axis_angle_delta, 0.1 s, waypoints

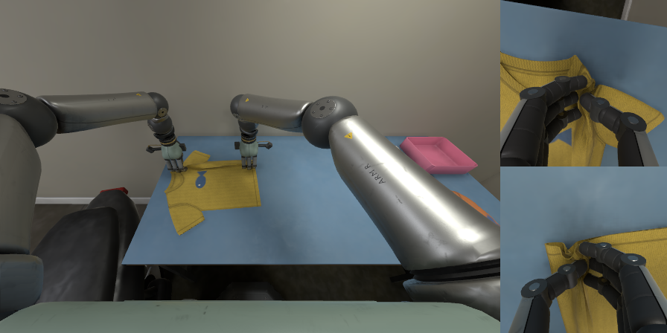R 649 9 27, -1 0 -100, -100 -6 0, 0, tips 0 -5 142, 23 4 144, 0 13 146, -23 5 144. L 632 318 27, -1 0 -100, 100 6 -1, 0, tips 0 4 141, 23 -5 143, 0 -13 146, -23 -8 144. Base. Head 0 49. Camera 135 2 600, 66 0 -75, 0 -100 0

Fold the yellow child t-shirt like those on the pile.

right position: 0.0 -0.1 2.8; rotation: -0.21 0.88 0.43 1.2; thumb: 0.0 1.0 -0.5; index: 0.0 -0.2 0.0; middle: 0.0 -1.1 -0.4; ring: 0.0 -0.3 0.0
left position: 0.0 -0.2 2.8; rotation: 0.01 0.92 0.39 1.3; gripper: 0.1; thumb: 0.0 -0.8 -0.4; index: 0.0 0.1 0.0; middle: 0.0 0.9 -0.3; ring: 0.0 0.3 0.0
base: 0.0 0.0 0.0
head: 0.2 0.1
